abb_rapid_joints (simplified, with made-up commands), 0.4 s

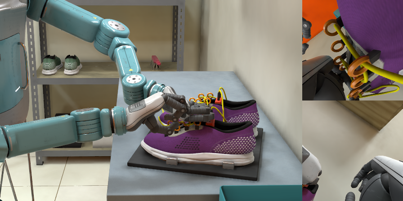R joints 46 33 -59 94 -55 -29 110, 644 -94 151, 77 38 -51, 53 7 85, 4, tips 17 33 106, 18 61 108, 7 44 74. L joints 75 15 -96 75 -27 -49 22, 699 44 132, 92 37 -12, -38 93 -1, 0, tips 17 -37 106, 19 -52 108, 7 -45 62. Torso joints 284. Base. Camera 834 -1166 555, -23 92 -31, 97 24 1
T_ROB_R: MoveAbsJ [45.8,33.1,-58.5,93.9,-54.6,-28.7,110.0], v10, fine, tool0;
T_ROB_R: g_MoveTo 4.4;
T_ROB_R: Set_thumb [17.5,33.2,105.8];
T_ROB_R: Set_index [18.3,61.3,107.9];
T_ROB_R: Set_middle [6.7,43.7,73.8];
T_ROB_L: MoveAbsJ [74.6,15.5,-95.9,75.4,-27.5,-49.4,22.4], v10, fine, tool0;
T_ROB_L: g_MoveTo 0.0;
T_ROB_L: Set_thumb [17.2,-37.0,105.8];
T_ROB_L: Set_index [18.9,-52.4,108.4];
T_ROB_L: Set_middle [6.9,-45.2,62.4];
Set_torso [284.5];
Set_base [0.0,0.0,0.0];

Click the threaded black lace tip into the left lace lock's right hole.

T_ROB_R: MoveAbsJ [45.8,33.1,-58.5,93.8,-54.6,-28.6,110.1], v10, fine, tool0;
T_ROB_R: g_MoveTo 4.3;
T_ROB_R: Set_thumb [17.6,33.2,105.8];
T_ROB_R: Set_index [18.3,61.3,107.8];
T_ROB_R: Set_middle [6.6,43.8,73.9];
T_ROB_L: MoveAbsJ [74.6,15.4,-95.9,75.2,-27.1,-49.2,22.2], v10, fine, tool0;
T_ROB_L: g_MoveTo 0.2;
T_ROB_L: Set_thumb [21.6,-52.6,97.6];
T_ROB_L: Set_index [22.6,-37.3,97.1];
T_ROB_L: Set_middle [6.9,-44.5,62.6];
